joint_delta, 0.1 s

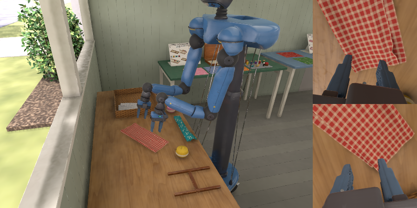R joints -13 9 101 5 -92 -74, 533 -90 93, 27 16 -95, 96 -6 26, 44. L joints -21 3 110 -12 -103 -71, 470 115 101, 23 13 -97, -97 -2 -23, 43. Torso joints 723. Base. Camera 714 1256 929, -19 -86 -48, -97 22 -2

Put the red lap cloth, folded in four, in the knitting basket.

R483508490497487589500 L513537461520484425500 B500500500
